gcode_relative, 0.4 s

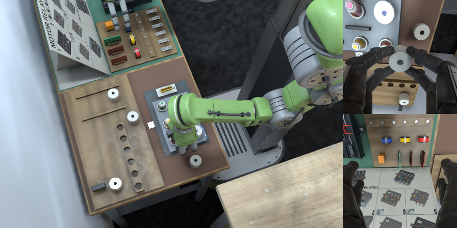R 415 -330 208, 0 0 -100, 0 100 0, 126, tips 18 -74 147, 18 74 147, -18 74 147, -18 -74 147. L 355 158 127, 1 1 -100, -7 100 1, 17, tips 19 17 145, 18 -16 146, -18 -15 145, -18 15 145. Base. Camera 513 488 1261, -13 -35 -93, -94 33 1

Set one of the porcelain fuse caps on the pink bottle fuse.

T2 G91 G1 X-35.7 Y-54.3 Z-0.5 A0.2 B-0.2 C46.4 S2.8
